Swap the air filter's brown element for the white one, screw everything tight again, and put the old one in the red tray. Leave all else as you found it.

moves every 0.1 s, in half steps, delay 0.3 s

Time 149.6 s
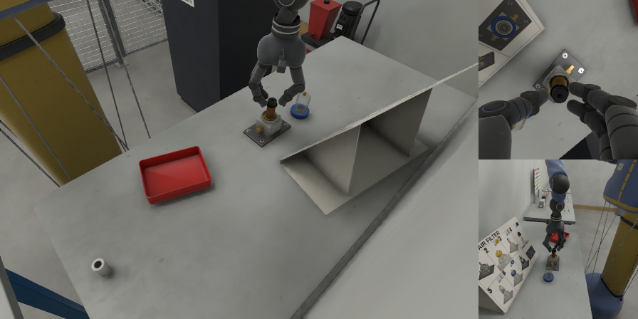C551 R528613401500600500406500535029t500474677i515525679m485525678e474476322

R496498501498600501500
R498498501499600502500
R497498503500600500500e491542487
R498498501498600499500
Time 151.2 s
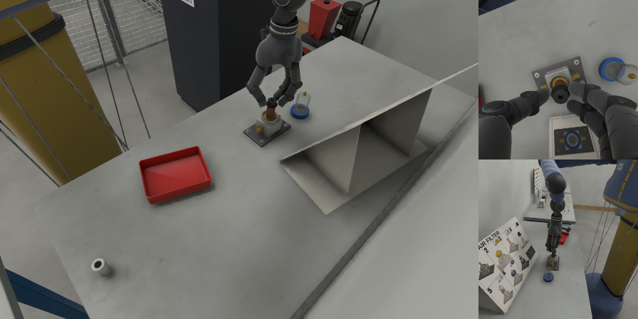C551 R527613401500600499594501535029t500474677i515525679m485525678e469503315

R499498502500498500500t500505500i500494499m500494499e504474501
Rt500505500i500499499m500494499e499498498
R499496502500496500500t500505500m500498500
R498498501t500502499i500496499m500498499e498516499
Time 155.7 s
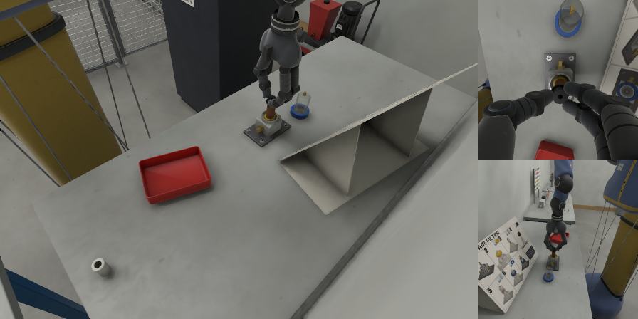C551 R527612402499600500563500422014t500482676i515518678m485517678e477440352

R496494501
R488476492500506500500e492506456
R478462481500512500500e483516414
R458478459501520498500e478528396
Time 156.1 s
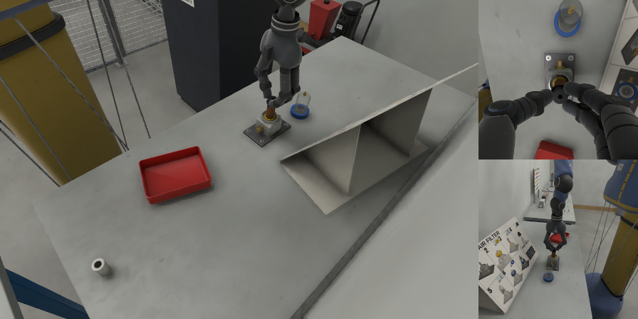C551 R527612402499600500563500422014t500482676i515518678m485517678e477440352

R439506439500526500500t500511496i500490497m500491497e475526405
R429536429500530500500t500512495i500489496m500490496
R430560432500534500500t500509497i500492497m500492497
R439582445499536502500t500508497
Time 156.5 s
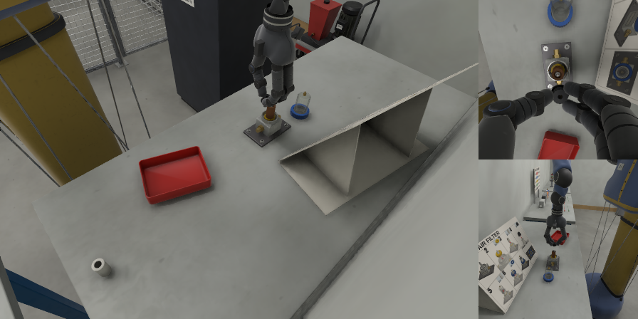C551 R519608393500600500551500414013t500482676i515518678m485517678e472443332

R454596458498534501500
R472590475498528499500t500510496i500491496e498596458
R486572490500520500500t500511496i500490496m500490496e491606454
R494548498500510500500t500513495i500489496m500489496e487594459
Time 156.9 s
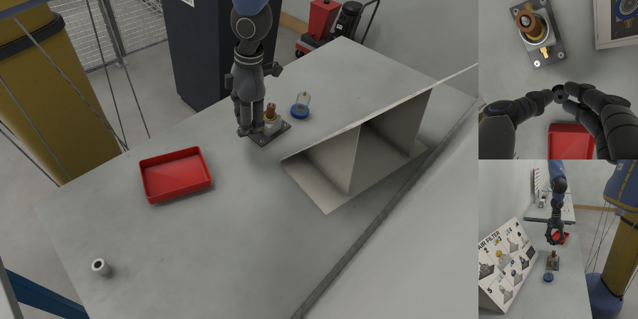C551 R506625380500600500527500404013t500482676i515518678m485517678e469457318

R498530501498504499500t500508497i500492497m500492497e492566477
R499512502e496532486
hold
R499500504
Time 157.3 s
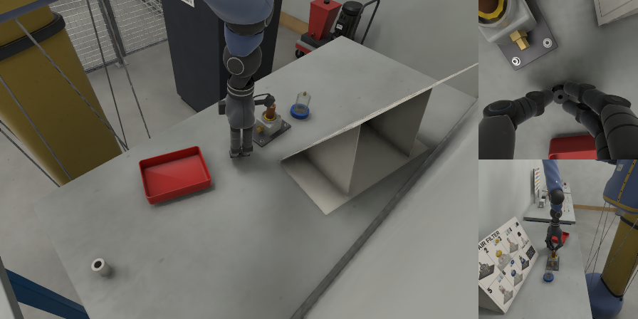C551 R504637378499600500518500402013t500482676i515518678m485517678e467476310

hold
hold
hold
Rt500506498i500494498m500494498
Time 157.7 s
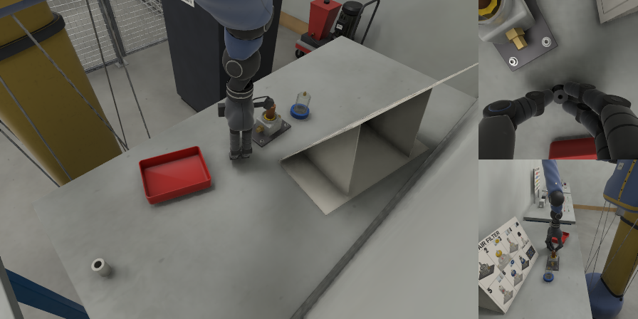C551 R504638378500600499518500402013t500482676i515518678m485517678e467477309

Rt500502499i500498499m500498499
Rt500499500i500501500m500501500
Rt500498500i500503500m500503500
Rt500497500i500504500m500504500
Rt500496500i500505500m500505500
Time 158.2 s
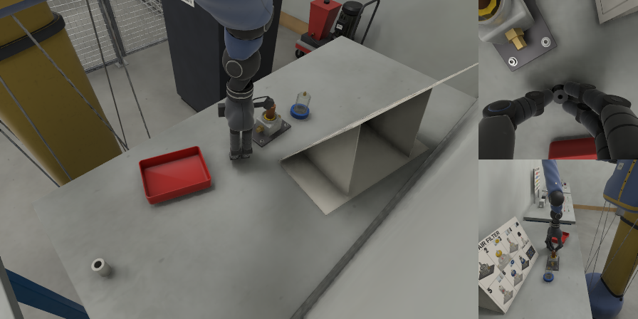C551 R504638378500600500518500402015t500481676i515518678m485518678e467477309

Rt500491500i500509500m500509500
Ri500507500m500507500
hold
hold
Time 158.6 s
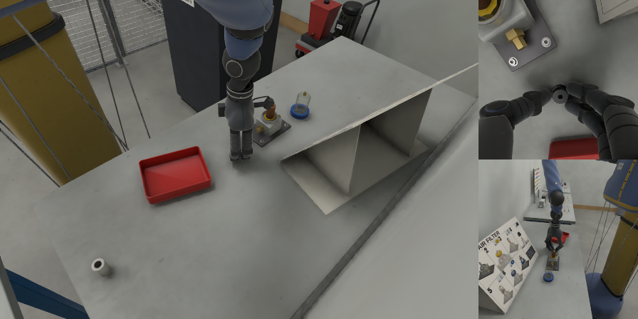C551 R504638378500600500518500402026t500476676i515524678m485524678e467477309

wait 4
R501498504
hold
hold
R499494502
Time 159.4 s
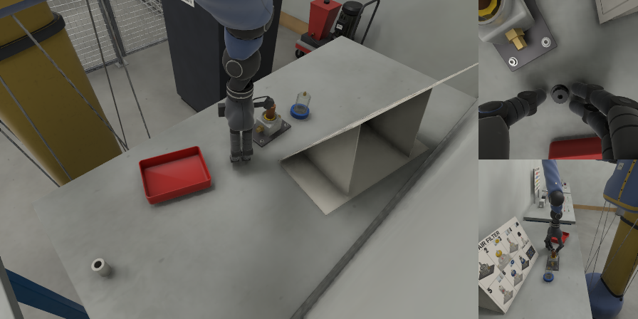C551 R504638378500600500518500402036t500470676i515529678m485528678e467477309

R499478504e488506478
R499456504e480508467
R503436505500508500500
R509420513500516500500
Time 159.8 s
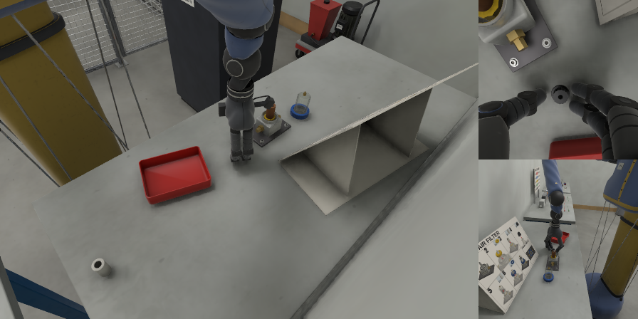C551 R505636379500600500518500402036t500470676i515529678m485528678e466477308

R527408531500522500500
R542408548499526502500
R557420562499528502500
R566440573499528502500
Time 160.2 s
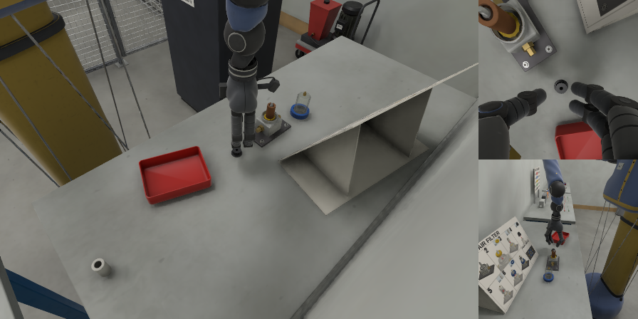C551 R507620381501600500507500400036t500470676i515529678m485528678e464470305

R575470580498528499500
R573502577498526499500
R546536551500518500500e530540555
R519556522501510498500
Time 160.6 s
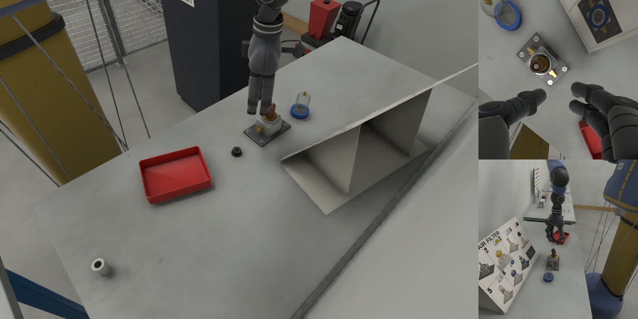C551 R522607396500600500486500401036t500470676i515529678m485528678e471466318

R503552505501504498500
R498538499
R496518499
hold
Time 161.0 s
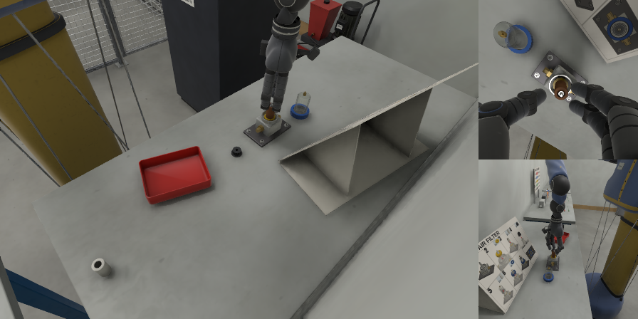C551 R528617402499600500477500403036t500470676i515529678m485528678e476475326

hold
R499498504
Rt500503500i500495500m500496500
Rt500504500i500494500m500495500
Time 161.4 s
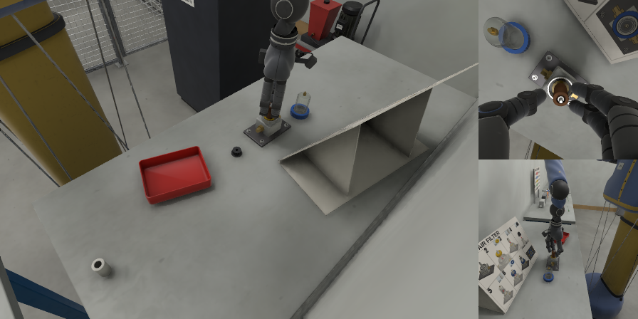C551 R528619402500600500477500403036t500470676i515529678m485528678e476477326

Rt500504500m500495500
Rt500504501i500494500m500495500
Rt500504501i500494500m500495500
Rt500505500i500494500m500495500
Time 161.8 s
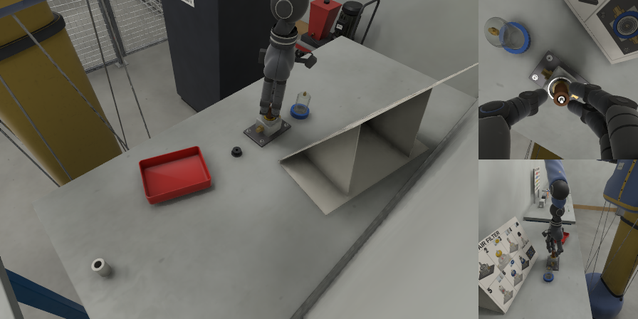C551 R528620402500600500477500403028t500474676i515524678m485524678e476477326

Rt500506500i500494500m500495500
Rt500506500i500494500m500495500
Rt500505500i500499500m500499500
Rt500502499i500497499m500498499
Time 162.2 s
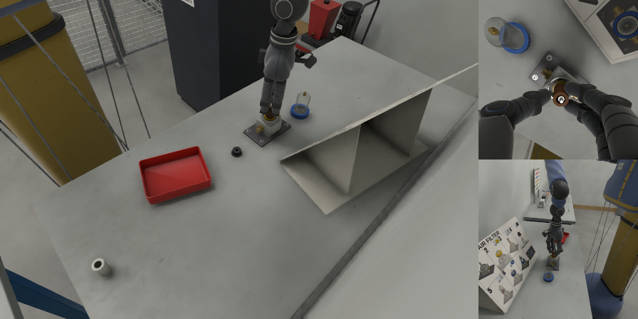C551 R528620402500600500477500403017t500479677i515518679m485519678e476477326

Rt500505497i500495497m500496498
Rt500508496i500491496m500493497
R499496504m500492498
R499478504t500508497m500493498
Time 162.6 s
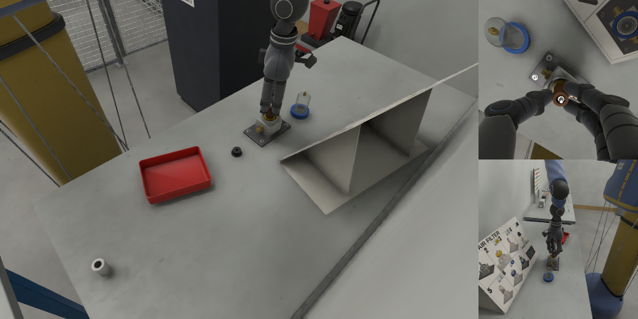C551 R528619402500600500477500403014t500481677i515517679m485518678e476477326

R499460504
R499448504
R498446501
R492444498500504500500
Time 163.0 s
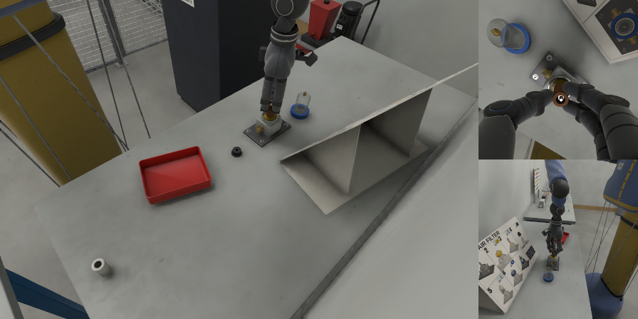C551 R528616402500600500477500403012t500482676i515516678m485517678e475474325

R481444488500508500500
R451458467499514502500
R424476447499520502500
R409490434500524500500e452492415
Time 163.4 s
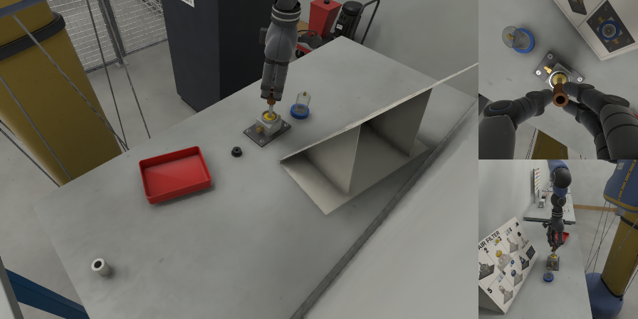C551 R526604401500600500474500403012t500482676i515516678m485517678e473466321

R405498431500524500500
R407506433499524502500
R406512435499526502500
R408516436499524502500
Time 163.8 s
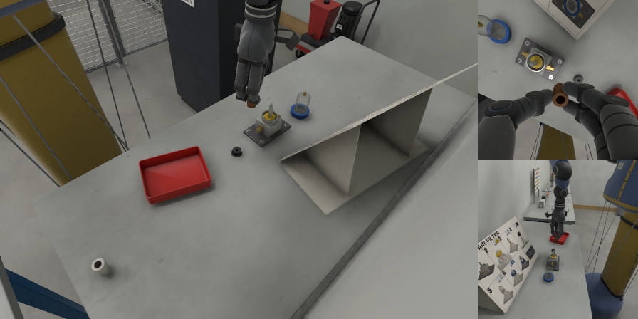C551 R508601387501600500458500409012t500482676i515516678m485517678e463463304

R410520436499524502500e440516426
R410524436499524502500e437520430
R412528439499524502500e435526431
R417536443499524502500e435532435
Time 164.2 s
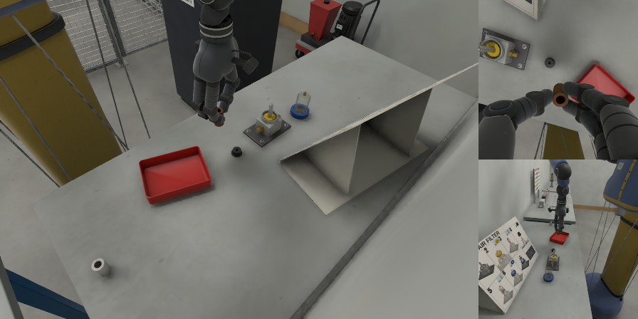C551 R488605373501600500442500419012t500482676i515516678m485517678e450467287

R426540447499522502500e439532443
R446544464499518502500e457536461
R468538480498512501500
R485524494498506501500
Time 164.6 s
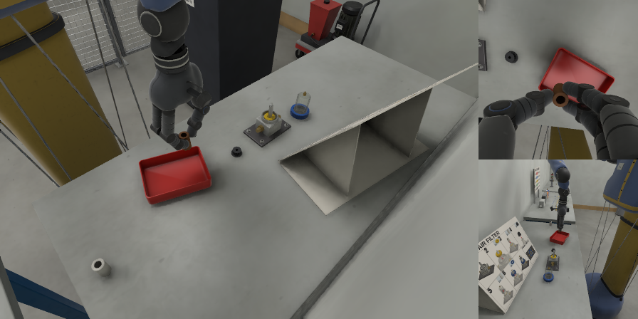C551 R470613359500600500428500430012t500482676i515516678m485517678e436473273

hold
hold
hold
R499522502
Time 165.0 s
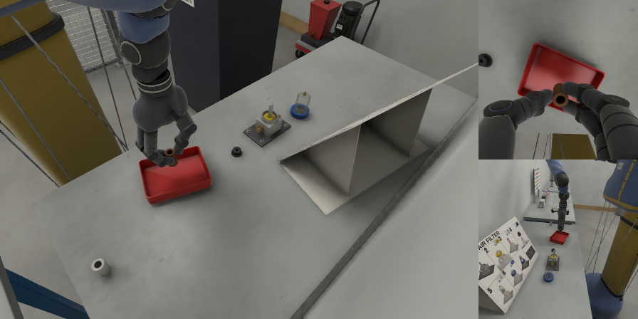C551 R466619356500600500424499434012t500482676i515516678m485517678e433477271

R499548502
R499556504
R501548504
R499536504
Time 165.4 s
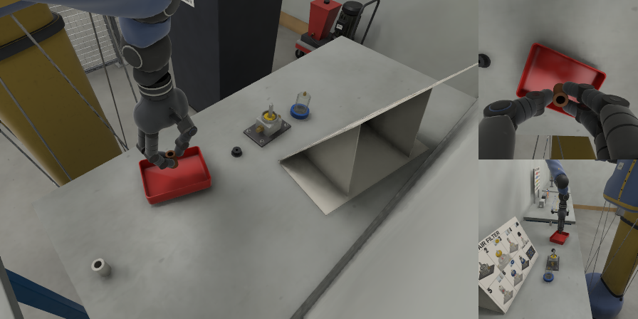C551 R465624356499600499425499434012t500482676i515516678m485517678e434481271

R498520501i500494498m500493497
hold
R499500502501500498500
hold
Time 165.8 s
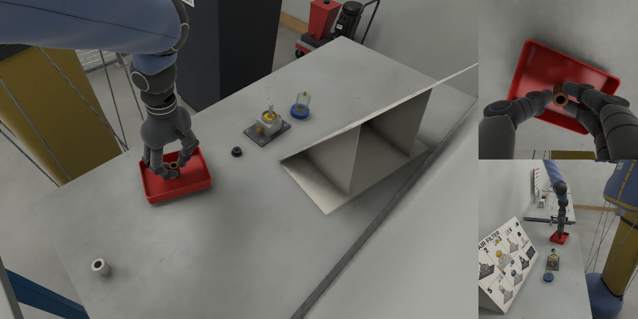C551 R466632356499600499425499434012t500482676i515516678m485517678e435488272

hold
Rt500506498i500495499m500495499
Rt500502499i500498499m500498499
Rt500499500i500501500m500501500
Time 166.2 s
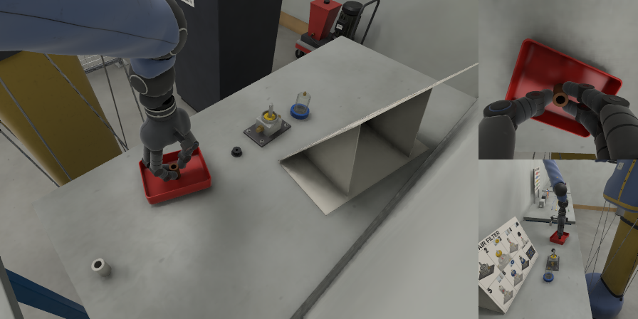C551 R466633356500600500425500434012t500482676i515516678m485517678e434488271

Rt500498500i500502500m500502500
Rt500497500i500503500m500503500
Rt500496500i500504500m500504500
Rt500493500i500509500m500508500
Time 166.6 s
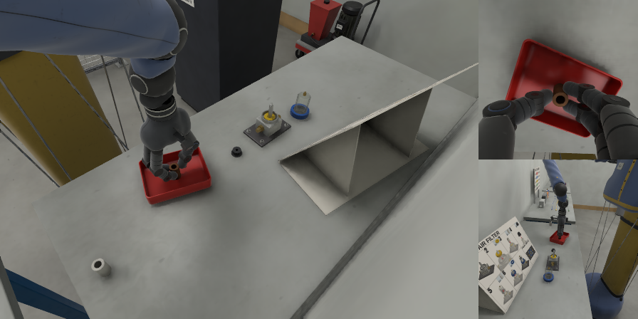C551 R466633356500600500425500434015t500480676i515517678m485519678e434488271

Rm500506500
Ri500505500
hold
Rt500499500
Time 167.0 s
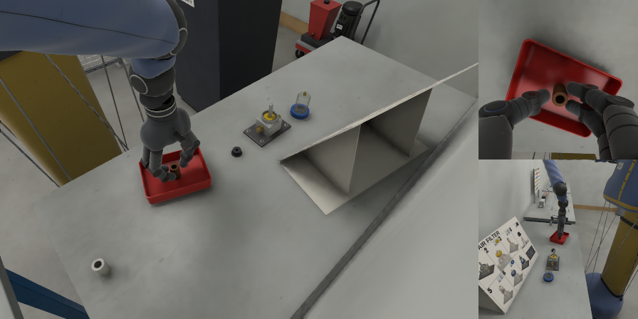C551 R466633356500600500425500434029t500474676i515525678m485525678e434488271

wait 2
R499478504t500496500i500504500m500504500e499480498
R498456501
R496444499500498500500
R493444490500496500500
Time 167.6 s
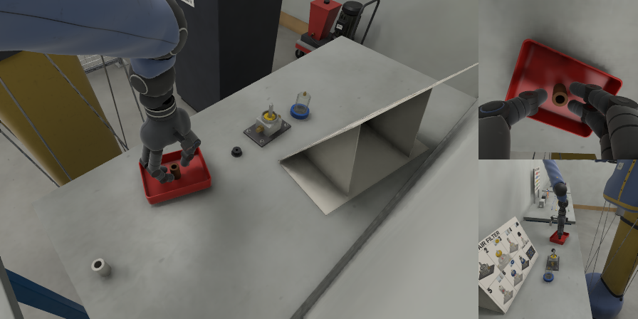C551 R466631356500600500425500434033t500471676i515527678m485527678e434487271

R478450460499490502500
R465458427499486502500e420460446
R453472409500484500500e398464435
R449484402500484500500e389474437
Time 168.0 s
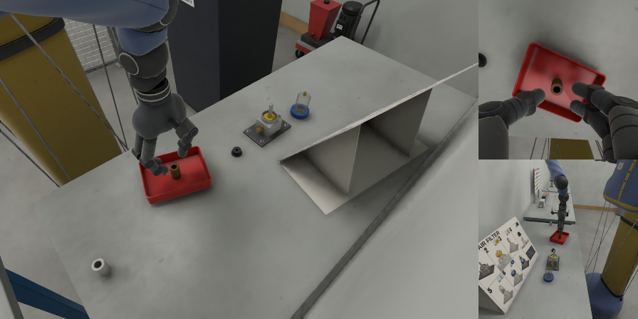C551 R464620352500600500427500431039t500468676i515530678m485530678e429478267

R450492400500482500500
R451498403499482502500
R453500403498482501500e386494455
R453504403498484499500e384492460
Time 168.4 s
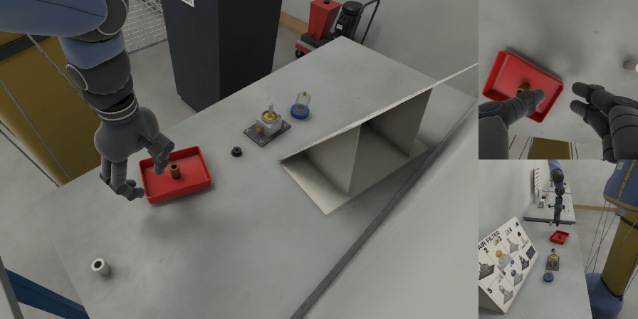C551 R453616331500600500437500423040t500468676i515530678m485530678e405472253

R453510405500484500500
R456514414500484500500e391520473
R466518436498488499500e410542480
R477518456498492499500e432548484
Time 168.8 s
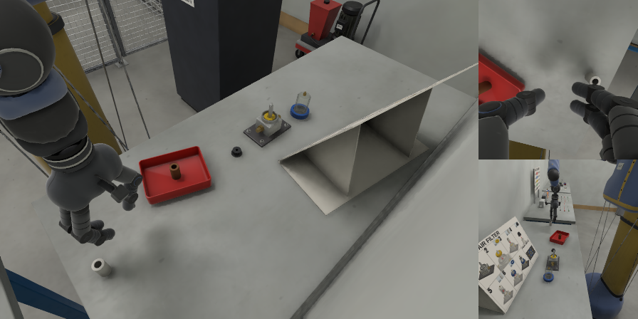C551 R443617309500600500447500415040t500468676i515530678m485530678e380470245

R488510478e465530492
Re486512498
hold
hold
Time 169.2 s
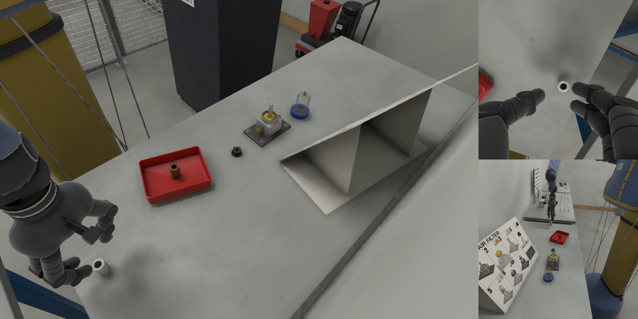C551 R437621298500600500453500412040t500468676i515530678m485530678e366477241

hold
hold
R498518499e492526498
R499536498
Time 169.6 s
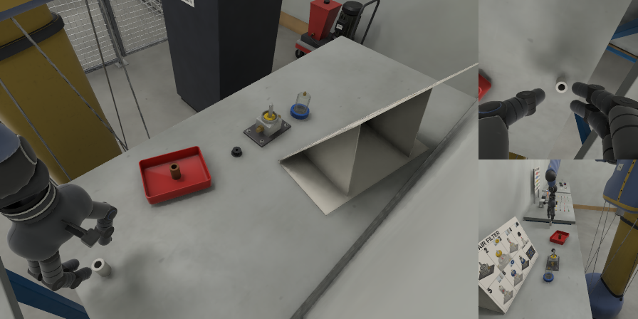C551 R437621298500600500453500412040t500468676i515530678m485530678e365478241

R498544499
R501540502e496542501
R499532504
R497522503
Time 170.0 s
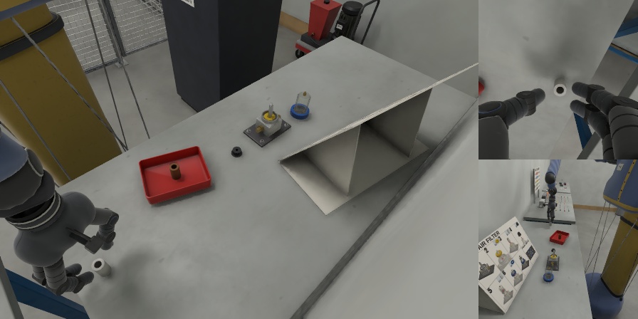C551 R437628297500600500453500412040t500468676i515530678m485530678e366483241

hold
R499500502
hold
hold
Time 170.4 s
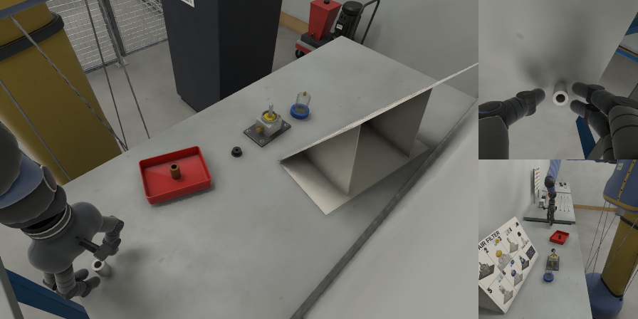C551 R437634297500600500453500412040t500468676i515530678m485530678e366488242

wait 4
R501496502
hold
hold
hold
Rt500505500i500494500m500495500
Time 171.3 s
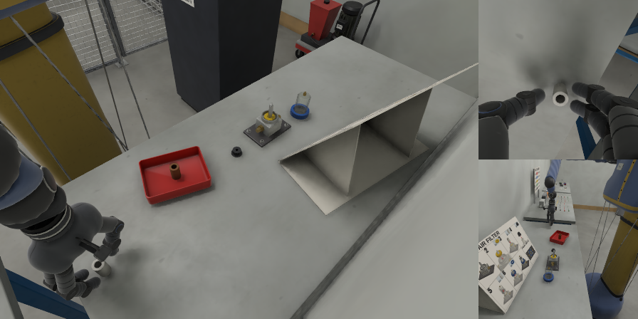C551 R437634297500600500453500412040t500468676i515530678m485530678e366488242

hold
Rt500505500i500494500m500495500
Rt500505500i500494500m500495500
Rt500505500i500494500m500495500
Rt500505500i500494500m500495500
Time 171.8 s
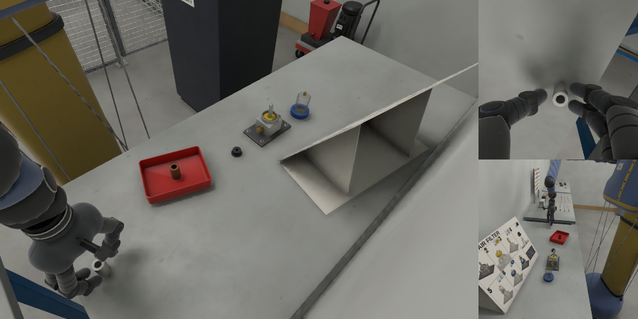C551 R437634297500600500453500412030t500473676i515525678m485526678e366488242

Rt500505500i500494500m500495500
Rt500505500i500494500m500495500
Rt500505500i500494500m500495500
Rt500499500i500497500m500499500
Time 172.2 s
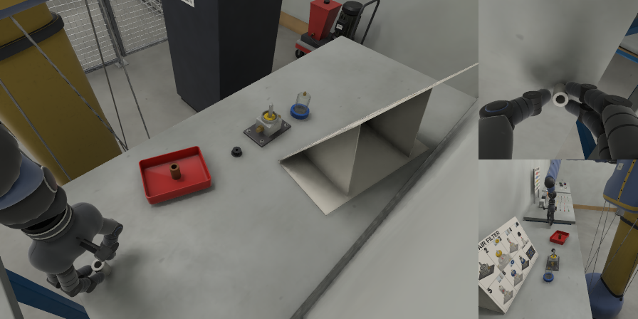C551 R437634297500600500453500412018t500479676i515518678m485520678e366488242

Rt500503499i500497499m500498499
Rt500506497i500495497m500495498
Rt500510496i500494497m500494497
Rm500494498
R499482504m500493498
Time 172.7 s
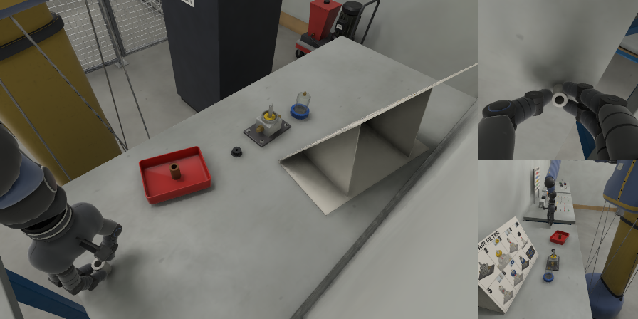C551 R437634297500600500453500412014t500480677i515515679m485518678e366488242

R499458504500498500500i500494498
R511434518499496502500
R531422542499492502500e540462505
R554424566499488502500e573460513
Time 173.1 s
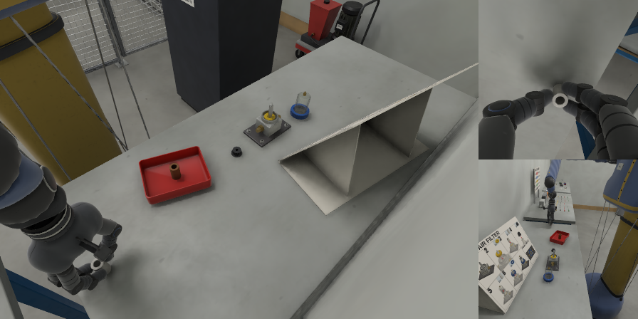C551 R437631297500600500453500412012t500482676i515514678m485518678e364486241

R568436580499488502500e594466519
R574448588500488500500e610474530
R575460593500488500500
R573464592500488500500
